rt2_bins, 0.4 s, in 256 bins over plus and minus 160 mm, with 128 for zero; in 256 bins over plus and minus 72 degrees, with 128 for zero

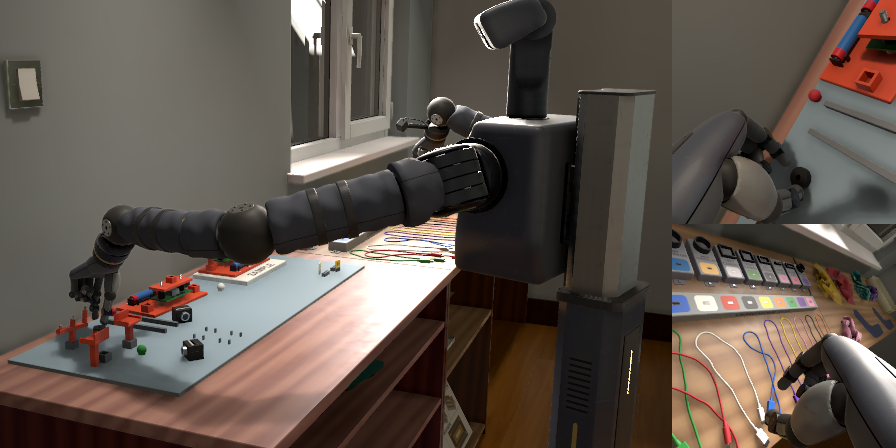R 572 -498 211, -4 -8 -100, 81 -59 1, 13, tips 15 27 124, 15 66 126, 7 44 74, -10 40 66, -22 39 60. L 695 457 44, 2 10 -99, -98 18 0, 12, tips 15 -28 124, 15 -66 125, 7 -43 74, -10 -40 66, -21 -39 60. Base. Camera -587 1343 551, 61 -77 -21, -78 -62 2

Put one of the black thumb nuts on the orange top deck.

0 128 128 128 128 128 128 223 128 128 128 128 128 128 128 128 128 128 128 128 128 128 128 128 129 126 128 127 128 222 128 129 128 128 126 128 128 128 128 128 128 128 128 128 128 128 128 128
